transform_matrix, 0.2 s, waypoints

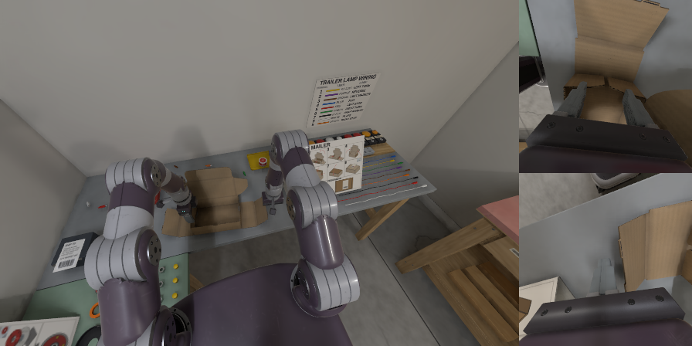R 448 -218 39, 4 -1 -100, 16 99 0, 0. L 507 155 80, 2 0 -100, 99 -16 2, 66. Base. Camera 13 -24 849, 63 -19 -76, -29 -96 0
right matrix: -0.986 0.164 0.039 0.448 0.164 0.986 -0.006 -0.218 -0.039 0.000 -0.999 0.039; gripper: 0.000
left matrix: 0.156 0.987 0.022 0.507 0.988 -0.156 0.003 0.155 0.007 0.022 -1.000 0.080; gripper: 0.066
base: 0.000 0.000 0.000

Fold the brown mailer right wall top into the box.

right matrix: -0.987 0.155 0.042 0.449 0.155 0.988 -0.010 -0.218 -0.043 -0.003 -0.999 0.030
left matrix: 0.155 0.988 0.008 0.507 0.988 -0.155 -0.001 0.155 0.000 0.008 -1.000 0.069; gripper: 0.068
